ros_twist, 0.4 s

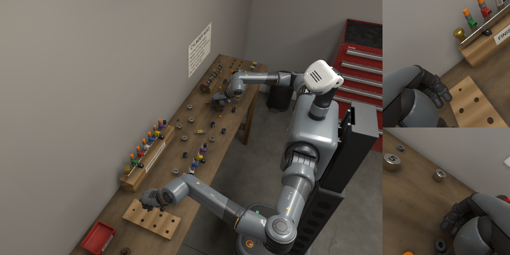R 543 -340 27, 0 1 -100, 97 -23 0, 37, tips 17 20 123, 26 73 125, 6 74 124, -13 40 66. L 560 464 161, 0 0 -100, -100 7 0, 41, tips 17 -18 124, 26 -75 124, 6 -76 125, -13 -40 67. Base. Camera 211 963 1194, 26 -66 -71, -93 -36 0

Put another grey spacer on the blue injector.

right_twist: {linear: {x: 0.001, y: 0.000, z: -0.026}, angular: {x: 0.00, y: 0.00, z: 0.00}}
right_gripper: {position: 0.022}
right_thumb: {thumb_x: 0.000, thumb_y: 0.008, thumb_z: 0.000}
right_index: {index_x: -0.001, index_y: -0.015, index_z: 0.000}
right_middle: {middle_x: 0.000, middle_y: -0.015, middle_z: 0.000}
right_ring: {ring_x: 0.000, ring_y: 0.000, ring_z: 0.000}
left_twist: {linear: {x: 0.000, y: 0.000, z: 0.000}, angular: {x: 0.00, y: 0.00, z: 0.00}}
left_gripper: {position: 0.041}
left_thumb: {thumb_x: 0.000, thumb_y: 0.000, thumb_z: 0.000}
left_index: {index_x: 0.000, index_y: 0.000, index_z: 0.000}
left_middle: {middle_x: 0.000, middle_y: 0.000, middle_z: 0.000}
left_ring: {ring_x: 0.000, ring_y: 0.000, ring_z: 0.000}
cmd_vel: {linear: {x: 0.000, y: 0.000}, angular: {z: 0.000}}
